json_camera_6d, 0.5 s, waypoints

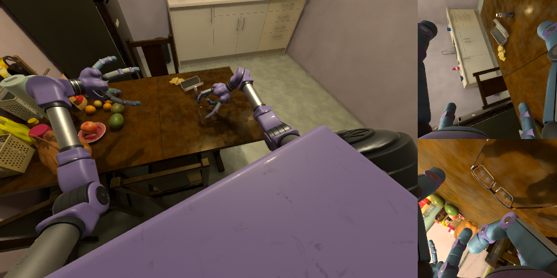R -16 -210 918, -70 45 55, 10 83 -55, 172, tips 0 -97 179, -24 0 130, 0 95 179, -55 0 179. L -396 -272 688, 52 -40 75, 42 89 19, 195, tips 0 110 179, 110 0 179, 0 -110 179, -110 0 179. Camera 757, 0 -55 -84
{"right": {"position": [-0.016, -0.210, 0.918], "rotation": [0.705, 0.334, 0.626, 0.095, 0.830, -0.549], "gripper": 0.172, "thumb": [0.000, -0.097, 0.179], "index": [-0.024, 0.000, 0.130], "middle": [0.000, 0.095, 0.179], "ring": [-0.055, 0.000, 0.179]}, "left": {"position": [-0.396, -0.272, 0.688], "rotation": [0.745, -0.220, -0.629, 0.419, 0.889, 0.186], "gripper": 0.195, "thumb": [0.000, 0.110, 0.179], "index": [0.110, 0.000, 0.179], "middle": [0.000, -0.110, 0.179], "ring": [-0.110, 0.000, 0.179]}}

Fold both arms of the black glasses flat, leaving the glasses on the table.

{"right": {"position": [-0.049, -0.170, 0.978], "rotation": [0.705, 0.333, 0.626, 0.094, 0.831, -0.548], "gripper": 0.173, "thumb": [0.000, -0.098, 0.179], "index": [-0.024, 0.000, 0.131], "middle": [0.000, 0.094, 0.179], "ring": [-0.055, 0.000, 0.179]}, "left": {"position": [-0.396, -0.272, 0.688], "rotation": [0.745, -0.220, -0.629, 0.419, 0.889, 0.185], "gripper": 0.195, "thumb": [0.000, 0.110, 0.179], "index": [0.110, 0.000, 0.179], "middle": [0.000, -0.110, 0.179], "ring": [-0.110, 0.000, 0.179]}}
